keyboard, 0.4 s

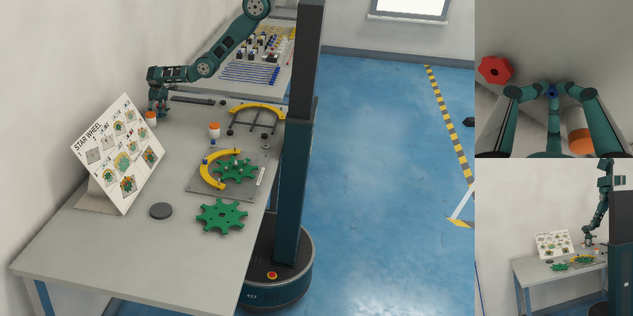R -347 1038 1906, 0 100 0, 5 0 -100, 14, tips 0 -18 152, 11 6 152, -14 8 152. Base. Camera 1053, 1 56 83, 100 -2 0

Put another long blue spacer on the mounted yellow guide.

> r16 x14 thumb 0 3 -1 index -3 -2 -2 middle 3 -2 -2
